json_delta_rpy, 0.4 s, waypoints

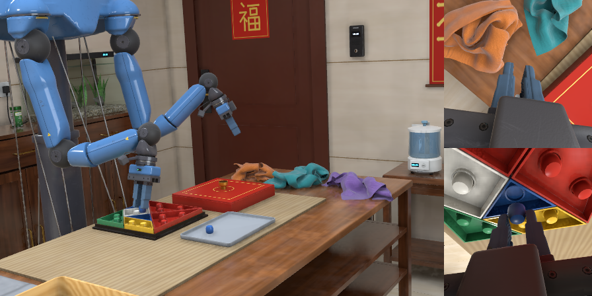R 446 -158 901, 0 -30 -96, 100 0 0, 22. L 413 454 1036, 35 26 -90, 55 -83 -2, 13. Base. Camera 1698 -1468 1386, -57 80 -18, 82 57 -6

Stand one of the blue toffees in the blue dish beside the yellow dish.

{"right": {"position": {"x": 0.9, "y": -0.7, "z": -24.9}, "rotation": {"roll": 0.0, "pitch": 0.1, "yaw": -0.5}, "grip": 0.00}, "left": {"position": {"x": -0.1, "y": 0.0, "z": 0.1}}}
